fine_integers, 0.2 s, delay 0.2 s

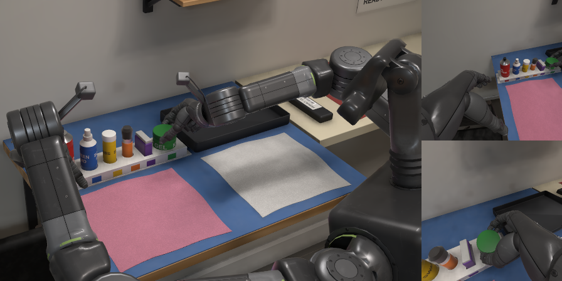R 694 -80 63, 54 35 -76, 54 -84 0, 49, tips 15 13 124, 24 76 126, 6 77 125, -10 43 56, -22 42 50. L 602 295 191, -6 -45 -89, -99 12 0, 96, tips 15 12 123, 21 -106 124, 4 -106 125, -13 -107 122, -28 -104 102. Base. Camera -199 911 880, 52 -67 -53, -77 -64 5
69370,-7998,6275,-26624,-7858,-9763,4872,1536,1252,12438,2401,7595,12557,597,7653,12537,-1007,4318,5575,-2201,4206,5049,60170,29493,19102,18301,-20598,4320,9600,1509,1201,12308,2108,-10565,12424,400,-10619,12530,-1252,-10691,12154,-2812,-10437,10222,0,0,0

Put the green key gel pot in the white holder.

69324,-8064,6364,-26626,-7856,-9759,5449,1551,950,12443,2410,7946,12564,592,8019,12557,-1019,4342,5565,-2163,4207,5039,60176,29490,19093,18305,-20605,4313,9600,1509,1201,12308,2108,-10565,12424,400,-10619,12530,-1252,-10690,12154,-2812,-10437,10222,10,-8,1
